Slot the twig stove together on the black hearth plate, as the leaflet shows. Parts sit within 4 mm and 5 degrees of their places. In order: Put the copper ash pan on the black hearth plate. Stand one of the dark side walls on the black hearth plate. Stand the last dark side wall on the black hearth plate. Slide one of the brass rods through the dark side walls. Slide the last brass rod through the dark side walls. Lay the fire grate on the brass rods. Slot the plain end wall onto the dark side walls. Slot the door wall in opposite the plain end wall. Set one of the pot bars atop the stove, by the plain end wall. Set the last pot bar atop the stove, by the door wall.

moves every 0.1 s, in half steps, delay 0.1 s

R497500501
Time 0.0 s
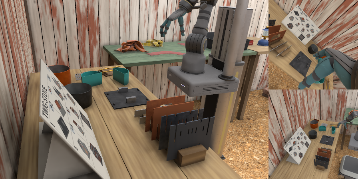C524 R545545502500600500404500470081t513490603i518589604m503590605e604507583

R497494501
R497482501e500482500
R497462501e500464500
R497444501e500448500
R497436501e500444500
R497436501e500444500
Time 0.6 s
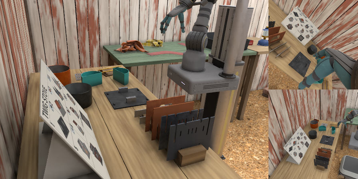C524 R545538502500600500404500470081t513490603i518589604m503590605e604500582

R497440501e500444500
R497444501e500444500
R499456502e502444501
R499472502e501460503
hold
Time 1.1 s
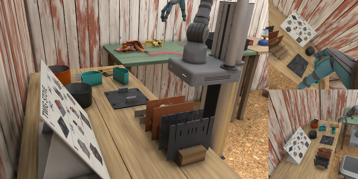C524 R545527502500600500404500470081t513490603i518589604m503590605e604489583

hold
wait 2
Rt500499500i500501500
Rt500495498i500506497m500503498
Rt498488493i500514492m500510494
Rt500483489i500519487m500514491
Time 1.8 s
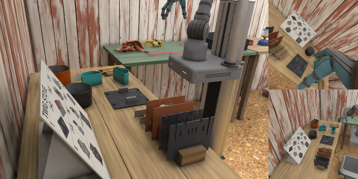C524 R545526502500600500404500470081t512487602i518591604m503591604e604488583

Rt500485488m500514490
Rt501490491i500511490m500512491
Rt500495495i500505495m500508494
Rt501498498
hold
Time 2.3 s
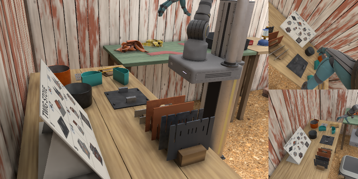C524 R545526502500600500404500470081t512470589i518610590m503609592e604488583

B502501500
B509502501
B520505503
B531508505
B541511506
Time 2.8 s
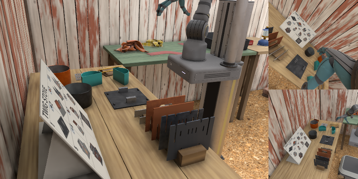C524 R541526500500600500405500470081t513469589i518610590m503610591e597488578

B550513507
B557514508
B561516508
B564517509
B566517509
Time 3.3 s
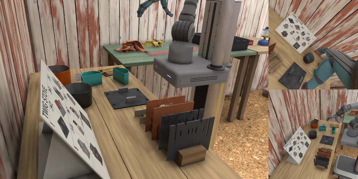C524 R517526482500600500405500467081t513469589i518610590m503610591e571488562

B565517509
B562516509
B556515508
B550513507
B541510506
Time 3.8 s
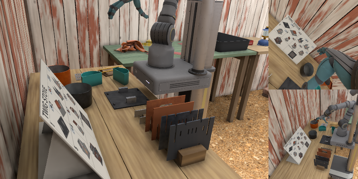C524 R491526461500600500407500464081t513469589i518610590m503610591e543488544

B532508505
B521505503
B510503501
hold
hold
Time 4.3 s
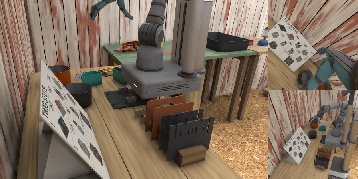C524 R482526453500600500407500463081t513469589i518610590m503610591e535488538

hold
R496500500
hold
hold
hold
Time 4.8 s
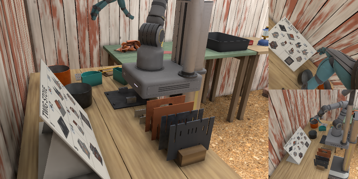C524 R482526453500600500407500463081t513469589i518610590m503610591e535488538

R495530501t499502502i500499501
R485562505t499504503i500497502m500498501
R457590519500502500500t500502502m500498502
R427600534500504500500t500503503i500497502m500498501
R397594549500506500500t500508506i500494504m500497502
R380582559500506500500t500499499i500500501m500499500
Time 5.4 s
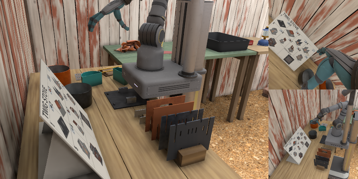C524 R475540456500600500407500464081t513473593i518607592m503608593e535488537

R372570569500508500500t500503502i500497502m500497502
R368562576500508500500t500496497i500503498m500501500
R368556580499508502500m500501500
R369554586499508502500
R370552591501508503500
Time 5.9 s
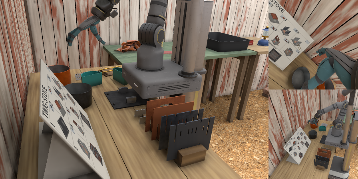C524 R450554470501600500405501469081t513473593i518607593m503607593e529484529

R372550597501510503500
R377548600501510503500
R383546601500510500500
R394542598502508501500
R403534591502508504500
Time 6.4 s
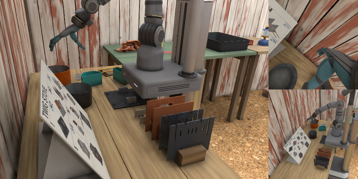C524 R426565489502600499403501475081t513472592i518607592m503608593e515483517

R410532591
R409536600501508505500
R406542610501508503500
R405546618499508502500
R407548624499508502500
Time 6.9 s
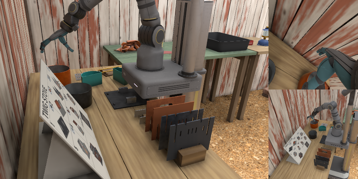C524 R407572509501600500402501480081t513472592i518607592m503608593e496488504

R413550630499508502500
R418550633499508502500
R424552634499508502500
R429552634499508502500e407582552
R434554637501508503500
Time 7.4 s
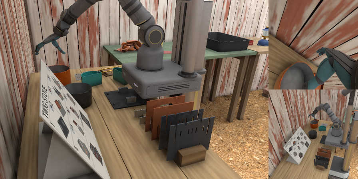C524 R390582536501600500401501486081t513472592i518607592m503608593e474502510

R439558636501506503500
R444566636501506503500
R450574629501506503500
R461586607499506502500
R472594579
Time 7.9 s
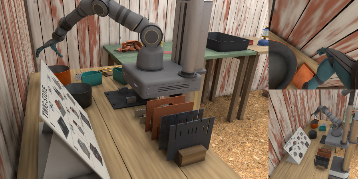C524 R378596564500600500400500491081t513472592i518607592m503608593e462523527

R484586546
R491568523502502501500
R496540507
hold
hold
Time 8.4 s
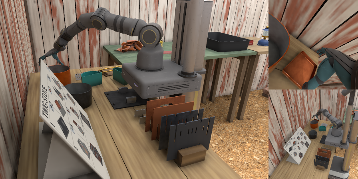C524 R376610572500600500400500493081t513472592i518607592m503608593e460534533

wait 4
R499498497
hold
hold
hold
R495522501
R491544504500498500500
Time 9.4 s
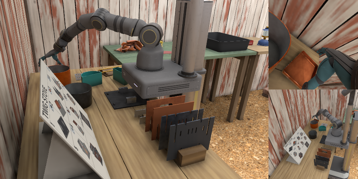C524 R375611572500600500400500493081t513472592i518607592m503608593e460534533

R491556504
R496552502
R499540502
R500530500
R500518500
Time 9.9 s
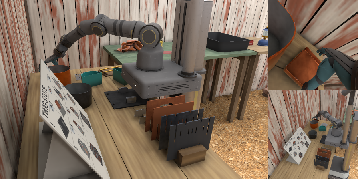C524 R374620572500600500400500492081t513472592i518607592m503608593e459543536

hold
hold
hold
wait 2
Rt500504504i500495504m500495504
hold
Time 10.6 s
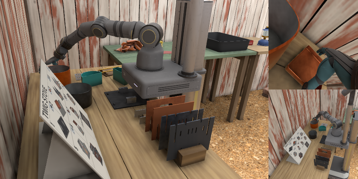C524 R374622572500600500400500492081t513473593i518606593m503607594e459544536

Rt500504503i500495504m500495504
Ri500495504m500495504
Rt500502501i500495504m500495504
Rt500502501i500494504m500495503
Rt500503501i500498500m500494503
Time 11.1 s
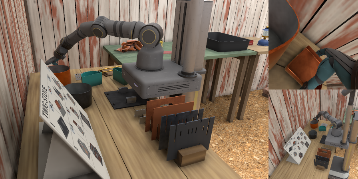C524 R374622572499600500400499492081t513478596i518599599m503599600e459544536

Rt500503502i500500499m500494503
Rt500503502m500495503
Rt500503502m500500501
Rt500504502i500498501m500499500
Rt500512504i500491503m500494500
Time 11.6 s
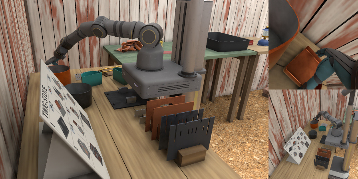C524 R374622572500600500400500492081t513481599i518599598m503595603e459544536

Rt500522506i500485505m500489501
Rt501524506i499485505m500488502
Rt500524505i499486504m500487502
Rt501524505i499486504
Rt500524505
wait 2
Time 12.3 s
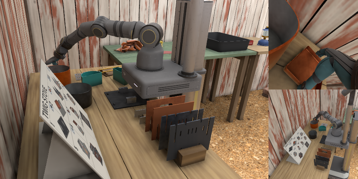C524 R374622572500600500400500492081t514485600i517595600m503594603e459544536

hold
R498496499
R498488499t498523504i500485504m501486502
R498476499
R500462500
R500440500e500462484
R500420500t498521504i500484505
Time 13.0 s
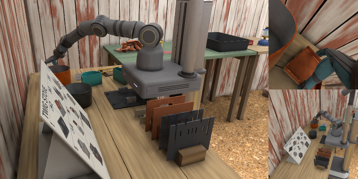C524 R374619572500600500400500492081t514486601i518595600m503595603e459542536

R499400497
R500394500
R501410498
R500438500
R500466500t498520504i499483505m500484503
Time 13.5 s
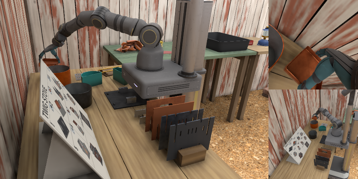C524 R374600572499600500400499492081t513485601i518595600m504595603e460530532

R500484500
hold
hold
hold
hold
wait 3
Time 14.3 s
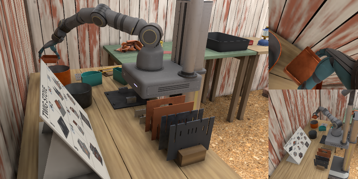C524 R374597572500600500400500492081t512484600i518594601m503593604e461529532

R511474481500494500500
R525450461500488500500
R537432441500482500500
R542434432500480500500
R537454441500480500500e523438460
R528476452498484499500
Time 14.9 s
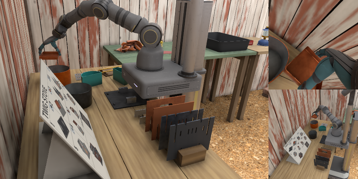C524 R380588563499600500402499483081t512484600i518594601m503593604e465516525

R517492471
hold
R503498495500498500500
Rt500521505i499485504
hold
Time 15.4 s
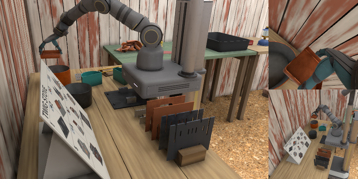C524 R382586559499600500403499477081t512484600i518594601m503593604e466513523

hold
B498501500
B494506500
R502498501 B488513500
B481519500
B475525500
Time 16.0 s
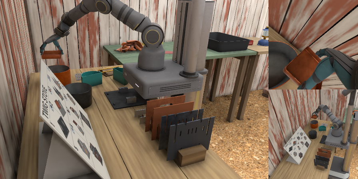C524 R387586557500600500403499477081t513483600i518594601m503593604e472513520

B469531499
B464537499
B459541500
B456544500
B453547500
